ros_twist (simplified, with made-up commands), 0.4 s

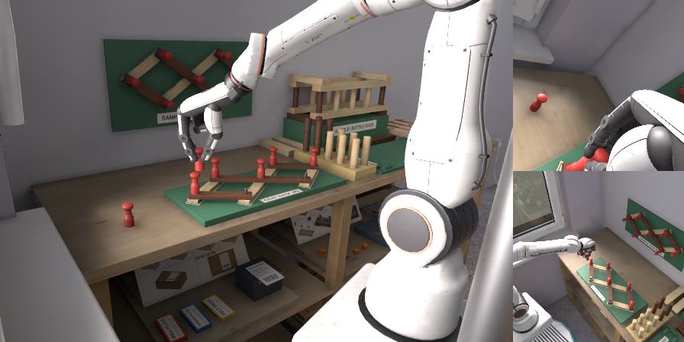R 612 -25 158, 14 -8 -99, 93 35 10, 3, tips 22 53 176, 34 76 178, 9 79 179, -14 59 81, -31 59 73. Base. Camera -71 601 444, 59 -74 -34, -77 -63 3

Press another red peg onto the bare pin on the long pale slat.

twist: {linear: {x: -0.128, y: -0.166, z: -0.056}, angular: {x: -0.01, y: 0.00, z: -0.12}}
gripper: {position: 0.000}
thumb: {thumb_x: 0.000, thumb_y: 0.000, thumb_z: 0.000}
index: {index_x: 0.000, index_y: 0.000, index_z: 0.000}
middle: {middle_x: 0.000, middle_y: 0.000, middle_z: 0.000}
ring: {ring_x: -0.002, ring_y: 0.004, ring_z: -0.002}
little: {little_x: 0.000, little_y: 0.000, little_z: 0.000}
cmd_vel: {linear: {x: 0.000, y: 0.000}, angular: {z: 0.000}}
